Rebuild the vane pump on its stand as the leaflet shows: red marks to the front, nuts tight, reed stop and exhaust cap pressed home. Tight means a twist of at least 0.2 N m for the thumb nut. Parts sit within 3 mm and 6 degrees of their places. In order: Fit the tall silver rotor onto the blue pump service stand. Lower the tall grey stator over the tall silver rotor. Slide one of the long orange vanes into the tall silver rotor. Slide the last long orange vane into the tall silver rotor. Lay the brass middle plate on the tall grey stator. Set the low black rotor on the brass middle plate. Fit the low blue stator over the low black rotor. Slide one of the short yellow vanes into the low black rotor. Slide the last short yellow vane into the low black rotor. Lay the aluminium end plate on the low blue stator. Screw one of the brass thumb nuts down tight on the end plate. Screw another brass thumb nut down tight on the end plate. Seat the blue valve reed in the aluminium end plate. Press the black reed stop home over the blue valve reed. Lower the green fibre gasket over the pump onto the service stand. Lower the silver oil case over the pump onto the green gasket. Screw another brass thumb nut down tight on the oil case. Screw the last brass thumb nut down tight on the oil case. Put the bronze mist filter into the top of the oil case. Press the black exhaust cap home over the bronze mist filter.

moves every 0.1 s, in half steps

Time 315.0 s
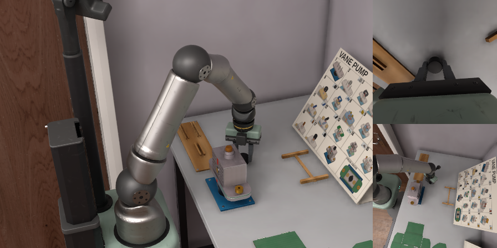C533 R538781630500600500596500472036e499662575

R500490500500500500490
R500472500500500500490
R498450498
R497428495
R494416489
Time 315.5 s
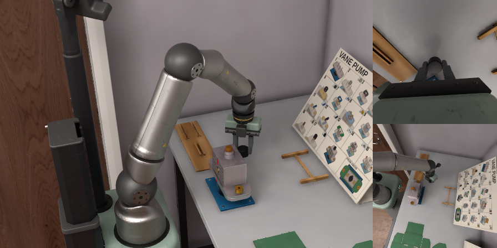C533 R538770629500600500596500472036e493658572

R492414480
R490418471
R486424462
R482430453
R480436442
